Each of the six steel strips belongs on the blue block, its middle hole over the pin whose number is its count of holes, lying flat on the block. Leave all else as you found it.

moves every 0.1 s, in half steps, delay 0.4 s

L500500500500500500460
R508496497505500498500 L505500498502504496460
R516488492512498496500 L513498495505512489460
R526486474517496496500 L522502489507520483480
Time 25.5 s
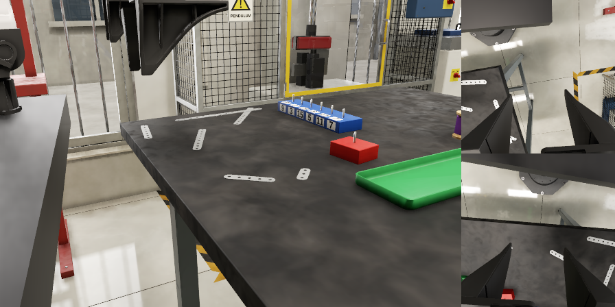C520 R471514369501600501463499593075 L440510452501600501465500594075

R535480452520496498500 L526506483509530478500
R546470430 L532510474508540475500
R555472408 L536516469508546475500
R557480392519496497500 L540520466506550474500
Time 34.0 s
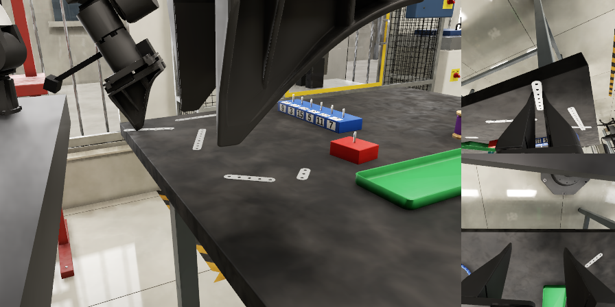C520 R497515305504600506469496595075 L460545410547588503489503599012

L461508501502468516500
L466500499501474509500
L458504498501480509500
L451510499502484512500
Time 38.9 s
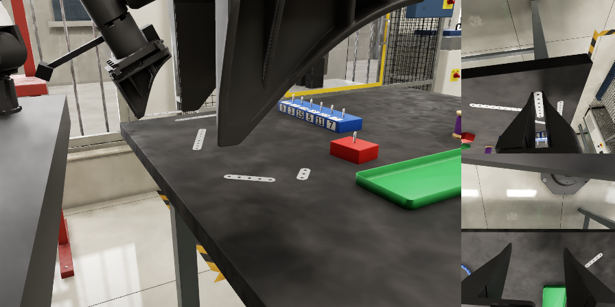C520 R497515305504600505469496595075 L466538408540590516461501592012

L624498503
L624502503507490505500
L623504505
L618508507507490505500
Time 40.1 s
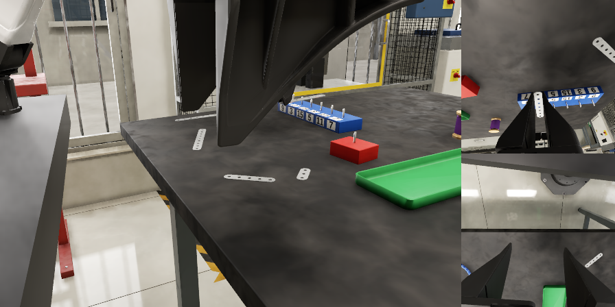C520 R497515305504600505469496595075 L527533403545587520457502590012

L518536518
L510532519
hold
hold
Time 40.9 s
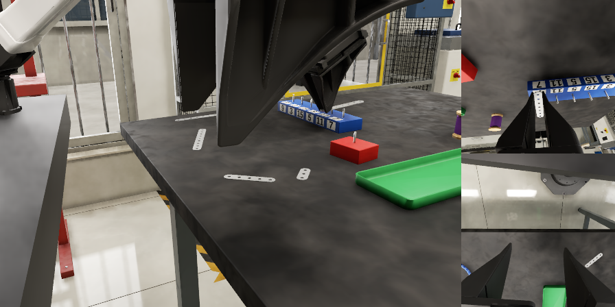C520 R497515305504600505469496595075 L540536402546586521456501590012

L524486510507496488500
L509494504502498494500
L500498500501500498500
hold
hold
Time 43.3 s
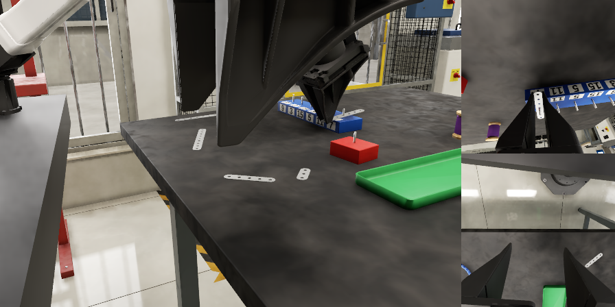C520 R497515305504600505469496595075 L541541403545586523458498591012

hold
L500542500500500504510
L500542500500500504507
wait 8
L500484506500500500500
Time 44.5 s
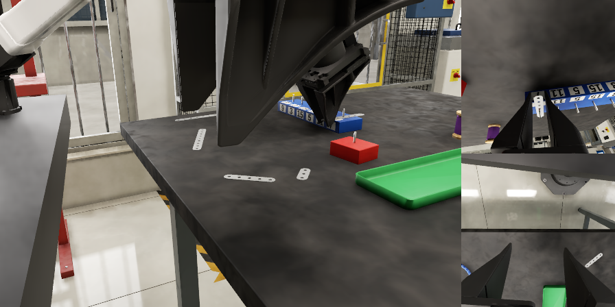C520 R497515305504600505469496595075 L540543403544587523458497591019

L495444513501502498500
L488426513500504496500
L479414513497506492507
L471400523495506481500
L458402539494506472500
L442422552496506468500
L428444561
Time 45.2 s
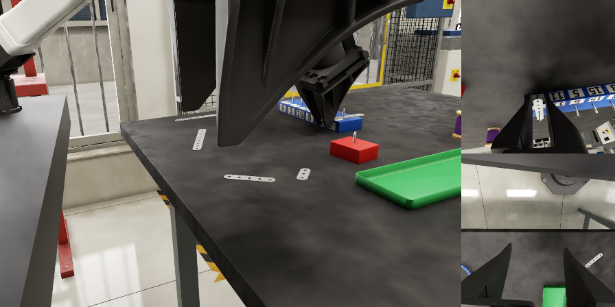C520 R497515305504600505469496595075 L540542404543587523458496591019

L415462560497506475500
L406472557498508478500
L405476554
L405476552498510478500
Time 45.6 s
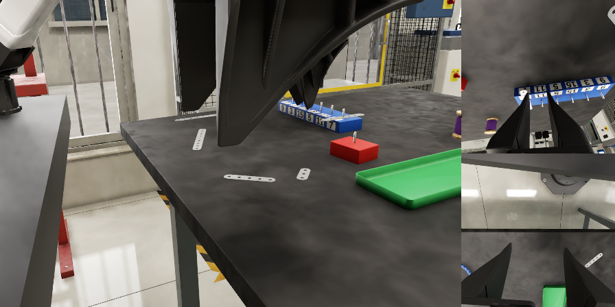C520 R497515305504600505469496595075 L528533409547585522459499591026

L409482554
L412490553500508478500
L418500549
L429508542501508481500
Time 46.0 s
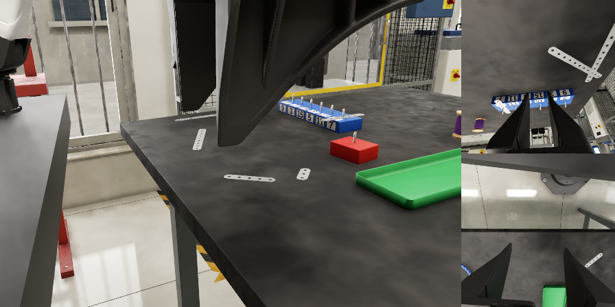C520 R497515305504600505469496595075 L510533418550584522459500591026

L446514532
L463522526501508487500
L474536515500506496500
L482546508497506503500
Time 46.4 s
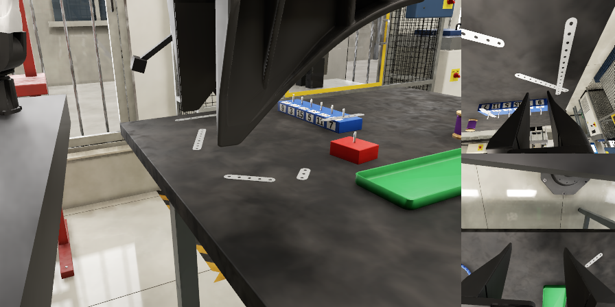C520 R497515305504600505469496595075 L493534427553582522459502591026

L488540504497504503500
L491534501498504506500
hold
L492520499
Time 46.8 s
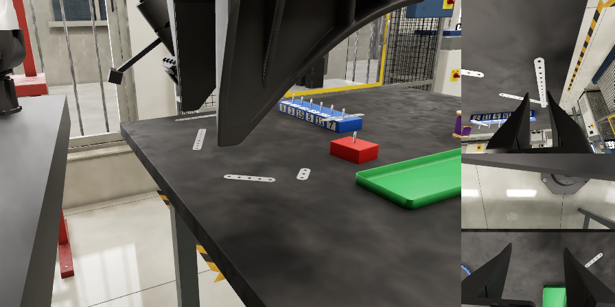C520 R497515305504600505469496595075 L484539431554582522459502591026

hold
hold
L497522501
L497530501498502499500
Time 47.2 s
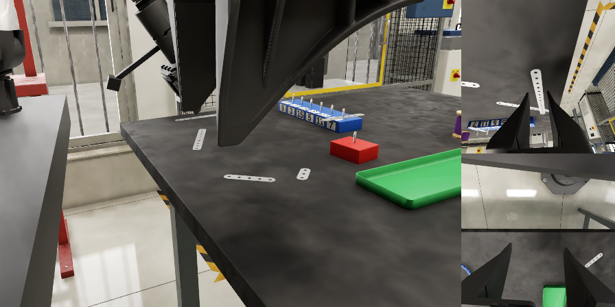C520 R497515305504600505469496595075 L483542431552583521460502592026

L494536500497502501500
L487540499498502504500
L484536498497502507500
L484532498
L482532497497502507485
hold
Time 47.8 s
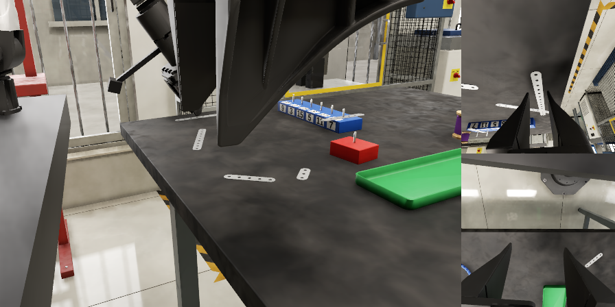C520 R497515305504600505469496595075 L483544431552582521460502592026

hold
L479532498496502509497
hold
hold
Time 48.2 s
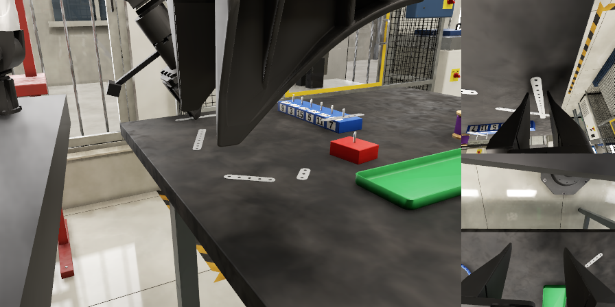C520 R497515305504600505469496595075 L483545431553582521460502592015

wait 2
L450528486497500518500
L428524475496496526500
L407524462493496534500
L385524449490494541500
L372522433484496545500
L368518422479498546500
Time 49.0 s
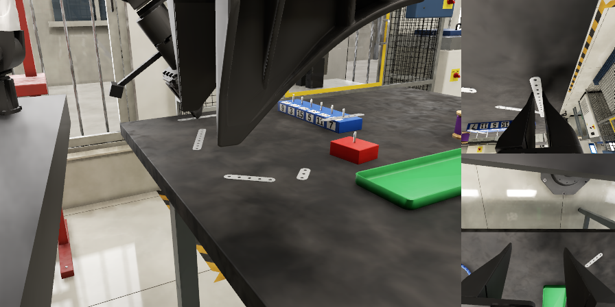C520 R497515305504600505469496595075 L484545431554582521460503592012

L371516424481496542500
L380514429483496536500
L392512443490496530500
L404510461495494524500
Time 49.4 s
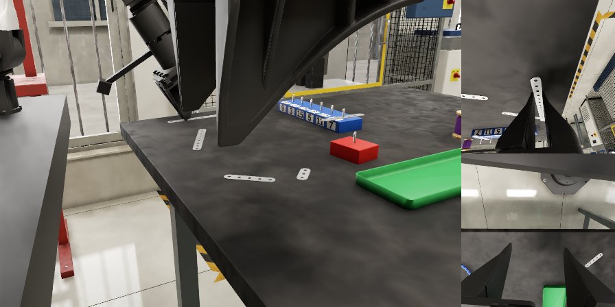C520 R497515305504600505469496595075 L476545425546587518460502592012

L417510471499494519500
L427510477
L440508482502496512500
L453506487501496507500
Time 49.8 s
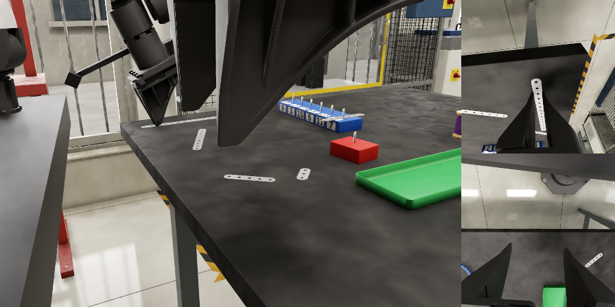C520 R497515305504600505469496595075 L464545416536593513460503592012

hold
L473504498502496505500
L478504500
hold
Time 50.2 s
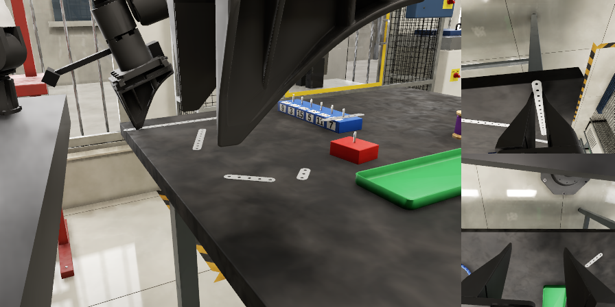C520 R497515305504600505469496595075 L458545412533594511460503592012

hold
L480504501502498505522
hold
hold
hold
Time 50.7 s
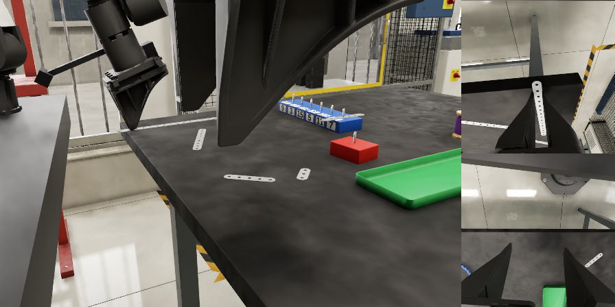C520 R497515305504600505469496595075 L457545411533594511459503591012

L481502494
L477496493499498502500
L470494490
L464494488
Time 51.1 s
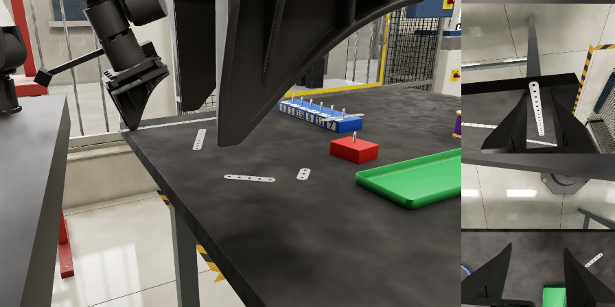C520 R497515305504600505469496595075 L456545412532594513459501591034

L469502487499498502500
L476518490
L483526493500498504500
L489528495
L494524498
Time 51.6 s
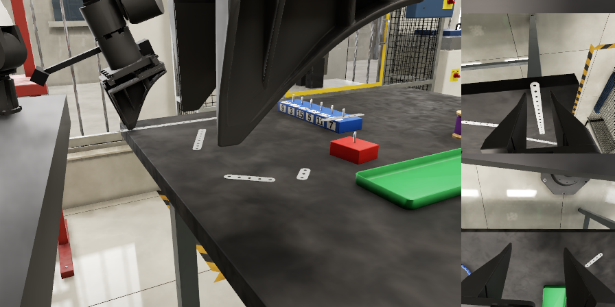C520 R497515305504600505469496595075 L455544411534593513459503591034

hold
L496514498500500500500
hold
hold
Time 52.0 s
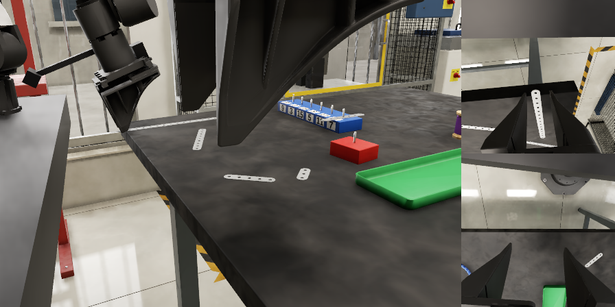C520 R497515305504600505469496595075 L452546410532594512459502591034

L496514498500498500467
hold
L493514501503498503500
hold
hold
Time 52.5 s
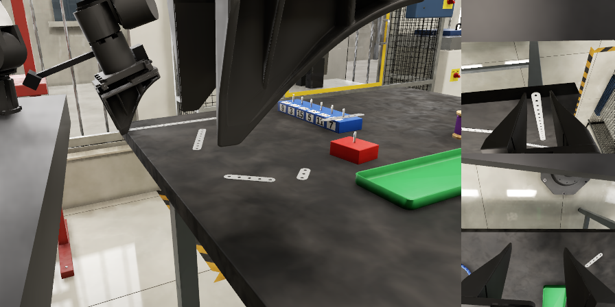C520 R497515305504600505469496595075 L453546409532594511459503591023

hold
L494488509504500502500
L501462513
L517452516507500505500
L541446517505502509500
L583444514503504503500
L609454514501504503500
L622468519503502503500
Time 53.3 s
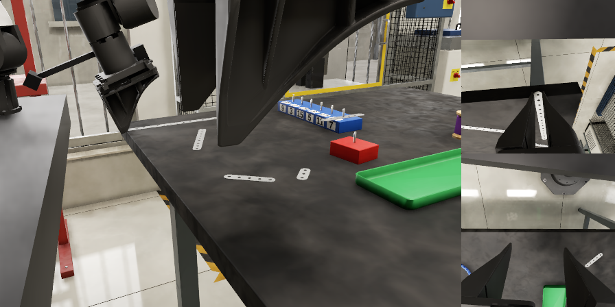C520 R497515305504600505469496595075 L453545410532594511459503591012

L628476526507502503500
L631486529508500501500
L630494531
L626500534507500503500
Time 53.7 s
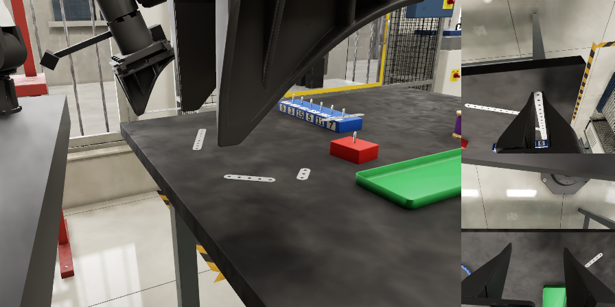C520 R497515305504600505469496595075 L465537411533594512459503591012

L622502535
L612506533509500506500
L602510531509500506500
L587516531507500505500
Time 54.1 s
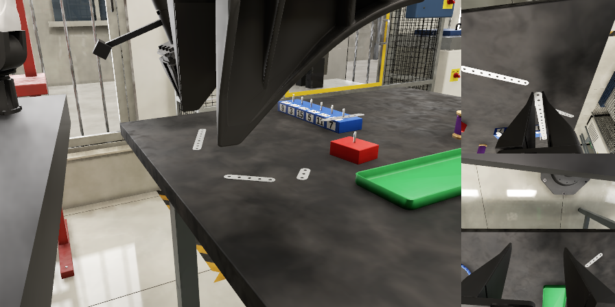C520 R497515305504600505469496595075 L487534413535593513459502591012

L574520530507500505500
L557524530
L550524527507500505500
L545522523506500500500
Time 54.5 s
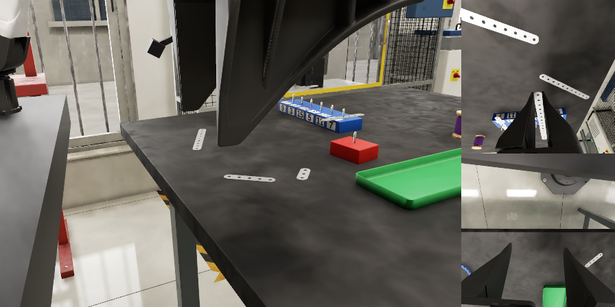C520 R497515305504600505469496595075 L506534416537592514459502591012

L541518521506500496500
L529514518506500496500
hold
hold
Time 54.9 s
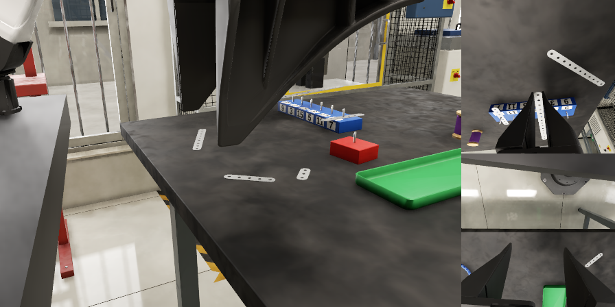C520 R497515305504600505469496595075 L517536418538591515459502591012

hold
L525500512501494492500
L528494505496488488500
L533490498493482484500
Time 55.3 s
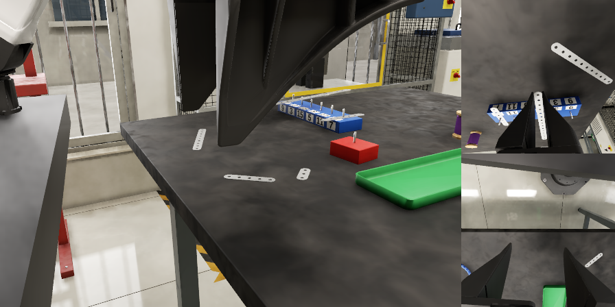C520 R497515305504600505469496595075 L519537418538591515459502591012

L531490493490478483500
L513508495491482494500
L493528497495492507500
L485538500499496513500
L485544500
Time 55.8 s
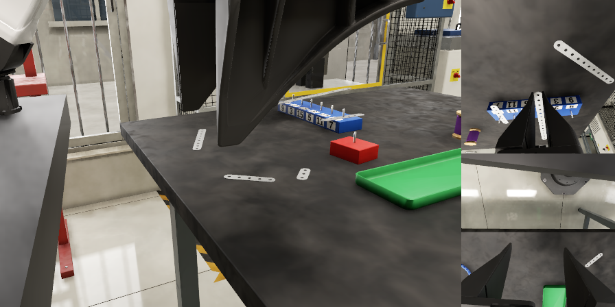C520 R497515305504600505469496595075 L520537418540591515457504590012

L487546501
L491542501
L495540502
L499540502500498506500
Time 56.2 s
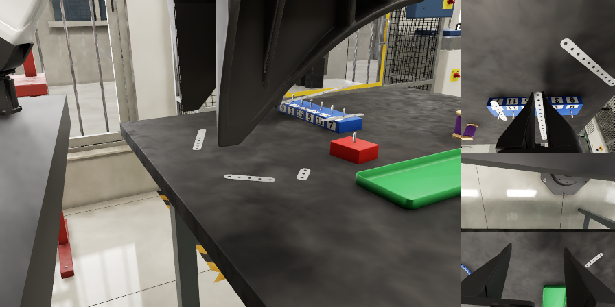C520 R497515305504600505469496595075 L521538417540591515453506588012

L499534502
L499530502
hold
hold
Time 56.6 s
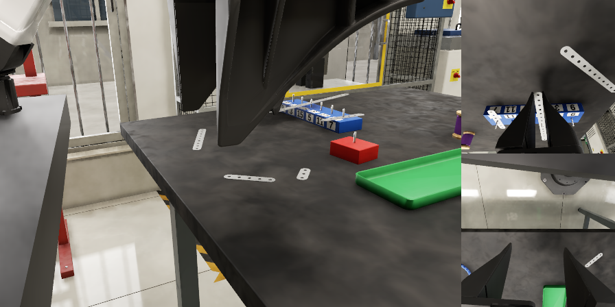C520 R497515305504600505469496595075 L520541417537592515453505588012

L499522502499498502510
L499522502499498502507
hold
hold
hold
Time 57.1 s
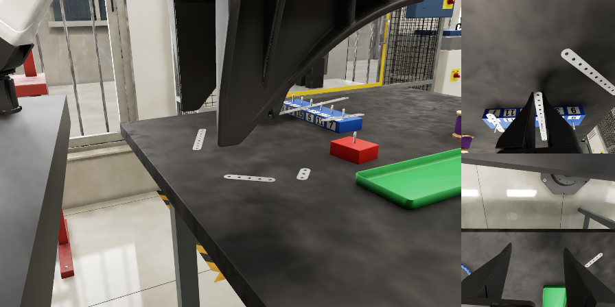C520 R497515305504600505469496595075 L520542417537592515453505588012

hold
L495480502502502501500
L491440501503504499500
L494412489503508497500
L498390473503514493507
L509388441506524481500
L513402404509536471500
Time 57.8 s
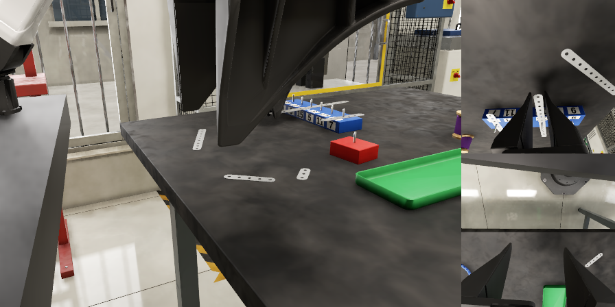C520 R497515305504600505469496595075 L520542417537592515453505588019

L504432374509546471500
L489464362510550476500
L484484364510550480500
L484488370508548480500
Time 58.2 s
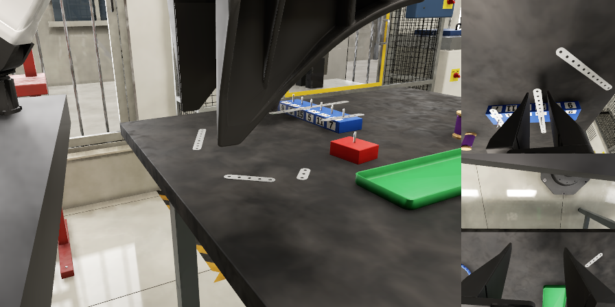C520 R497515305504600505469496595075 L519533414539591514457505590026

L486482365503550476500
L488476359497552475500
L490486375496546477500
L495502396496540483500
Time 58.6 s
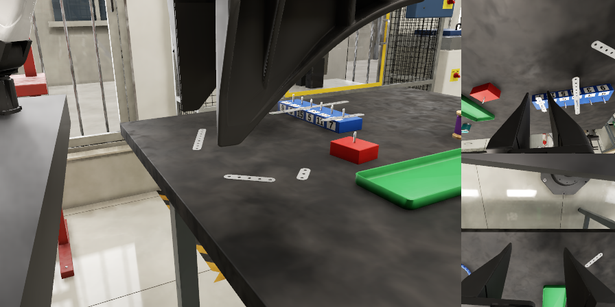C520 R497515305504600505469496595075 L516530392548588505480505598026

L493520417498534488500
L490532425500530494500
L486540419500532494500
L479550409500534496500
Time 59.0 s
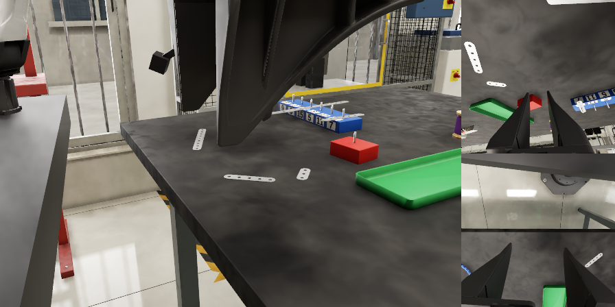C520 R497515305504600505469496595075 L513532373553585494503504600026

L474564416501532498500
L472572430502528501500
L478570454501520503500
L482562475501514503500
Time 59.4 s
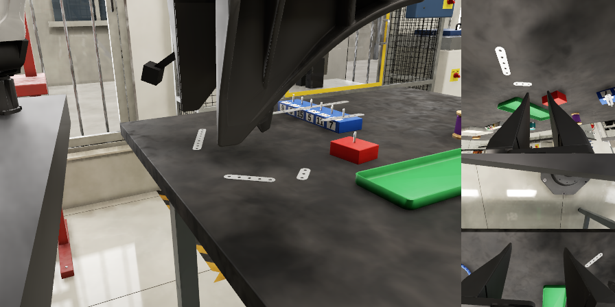C520 R497515305504600505469496595075 L512532362556582487516504599026

L487550488501510503500
L488540493
L490532492500506504500
hold
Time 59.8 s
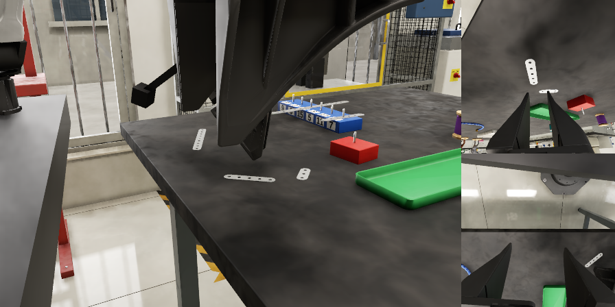C520 R497515305504600505469496595075 L508539353555582482527503596026

hold
L491532490498504504500
L493538486496500505500
L490546487
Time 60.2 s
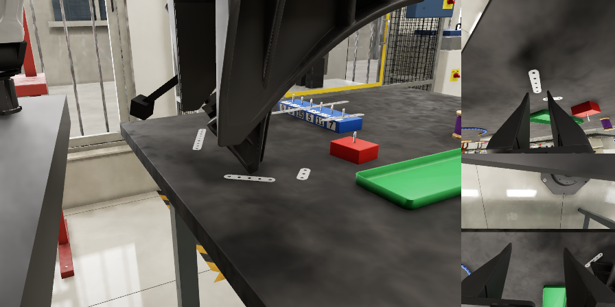C520 R497515305504600505469496595075 L508541353555582481528503596026

L484554491497500507500
L478554495500500511500
L476550497
L478542495500502511500
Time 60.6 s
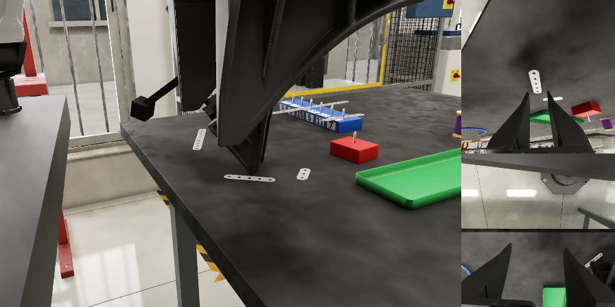C520 R497515305504600505469496595075 L508542352555581481528504596026

L478542495500502511485
hold
hold
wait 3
L479542498500500511497
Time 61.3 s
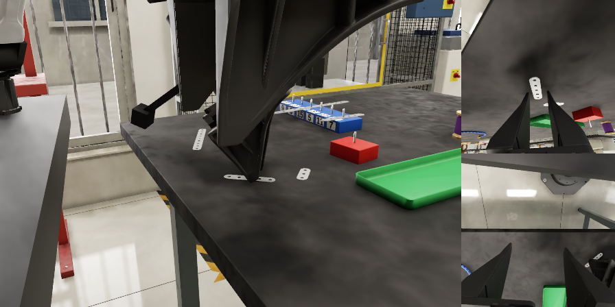C520 R497515305504600505469496595075 L508544352554582481527504596026

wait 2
L458530513507494516500
L443518524511488520500
L437508522512480522500
L433498516512474524500
L430496513510466523500
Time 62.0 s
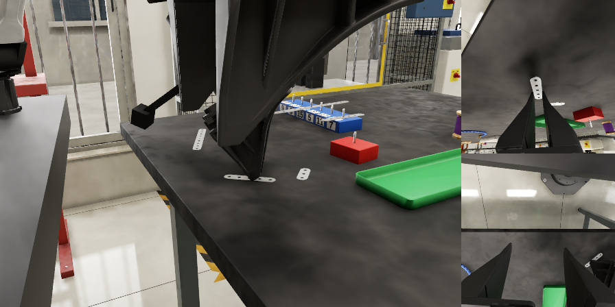C520 R497515305504600505469496595075 L508544352554582481527504596012

L431500511510460523500
L431520515511454526500
L432540518515450528500
L436544519515446528500
